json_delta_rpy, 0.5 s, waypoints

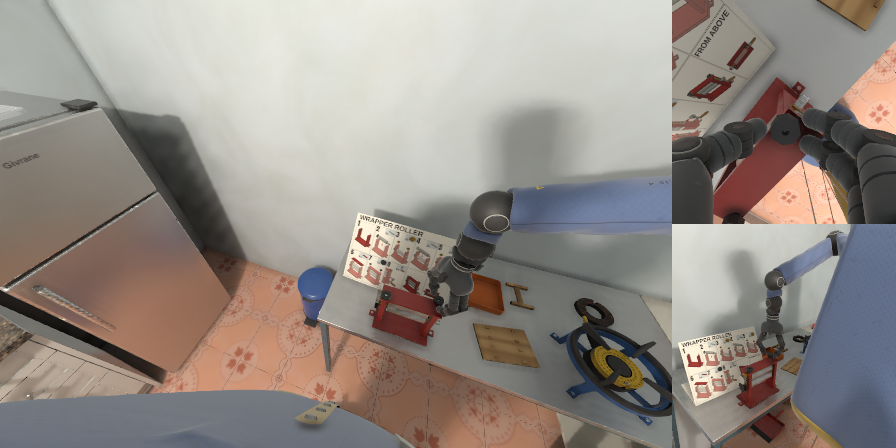R 576 -144 210, -1 0 -100, -79 -62 1, 34, tips 0 -29 176, 15 28 178, -15 28 178. Camera 133 25 879, 66 28 -70, 38 -92 -1

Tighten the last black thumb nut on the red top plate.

{"arm": {"position": {"x": -2.1, "y": 1.3, "z": -0.4}, "rotation": {"roll": 0.2, "pitch": -0.2, "yaw": 55.0}, "grip": 0.23, "thumb": {"thumb_x": 0.0, "thumb_y": -0.1, "thumb_z": -0.3}, "index": {"index_x": 0.0, "index_y": 0.1, "index_z": -0.1}, "middle": {"middle_x": 0.0, "middle_y": -0.5, "middle_z": -0.5}}}
